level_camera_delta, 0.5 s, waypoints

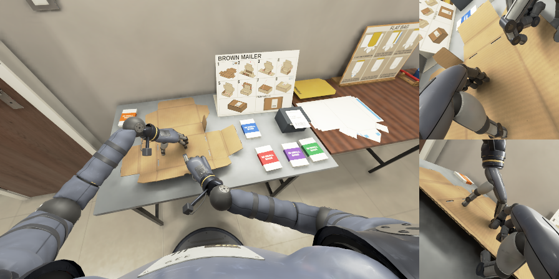R -80 595 289, -28 85 44, -46 -52 72, 26, tips 17 18 106, 16 76 107, 6 43 74, -10 40 66, -21 39 59. L -162 613 389, -1 100 2, -93 0 -37, 90, tips 14 4 125, 20 -99 125, 2 -103 124, -12 -100 122, -27 -98 105. Base. Head -6 54. Camera 628, 0 81 59, 100 0 0

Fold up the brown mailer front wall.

R499490511498504502499t500501499i500500501m500500500r500500500l500500500 L498516494496501504499t501500500i501500500m503503502r500500500l500498500 B500500500 E501500
